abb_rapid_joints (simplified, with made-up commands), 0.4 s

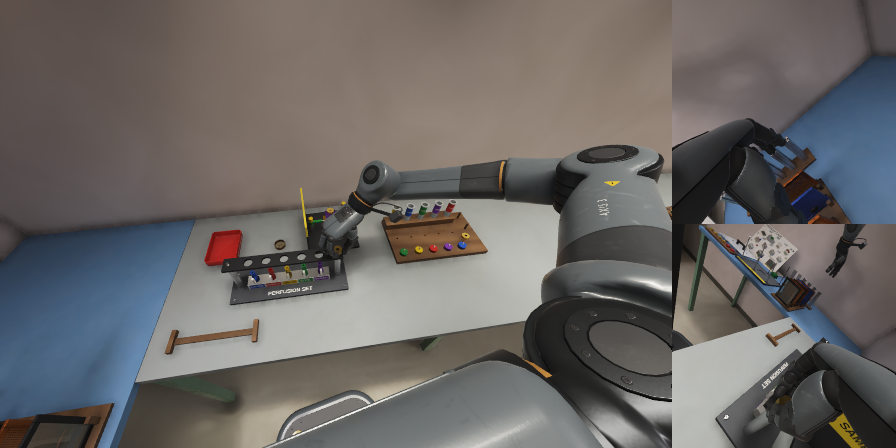R joints 68 74 -90 97 -45 51 94, 469 -138 143, -3 4 -100, -14 99 4, 13, tips 22 32 122, 24 57 123, 6 66 124, -14 43 56. L joints 35 141 -62 111 -91 52 -101, 347 602 288, 0 0 -100, -23 -97 0, 96, tips 17 13 122, 29 -106 123, 6 -107 125, -18 -107 121. Torso joints 658. Base. Head -17 48. Camera 123 -24 652, 64 -20 -74, -30 -95 0
T_ROB_R: MoveAbsJ [67.6,73.6,-89.9,97.3,-44.9,51.2,93.9], v10, fine, tool0;
T_ROB_R: g_MoveTo 12.6;
T_ROB_R: Set_thumb [22.4,32.3,122.5];
T_ROB_R: Set_index [24.4,57.1,122.9];
T_ROB_R: Set_middle [5.6,65.6,124.5];
T_ROB_R: Set_ring [-13.6,43.0,56.2];
T_ROB_L: MoveAbsJ [34.7,141.3,-61.7,111.1,-91.3,52.1,-100.7], v10, fine, tool0;
T_ROB_L: g_MoveTo 96.0;
T_ROB_L: Set_thumb [16.9,12.7,122.0];
T_ROB_L: Set_index [29.1,-106.0,123.5];
T_ROB_L: Set_middle [5.6,-106.9,124.6];
T_ROB_L: Set_ring [-18.0,-107.0,121.0];
Set_torso [658.0];
Set_base [0.0,0.0,0.0];
Set_head [-17.3,47.8];

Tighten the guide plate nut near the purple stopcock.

T_ROB_R: MoveAbsJ [71.2,61.5,-89.3,82.5,-46.3,75.7,70.3], v150, fine, tool0;
T_ROB_R: g_MoveTo 31.0;
T_ROB_R: Set_thumb [17.5,21.5,122.9];
T_ROB_R: Set_index [25.8,70.6,123.6];
T_ROB_R: Set_middle [5.6,72.9,123.6];
T_ROB_R: Set_ring [-13.6,41.9,61.2];
T_ROB_L: MoveAbsJ [34.7,141.3,-61.8,111.0,-91.3,52.0,-100.7], v10, fine, tool0;
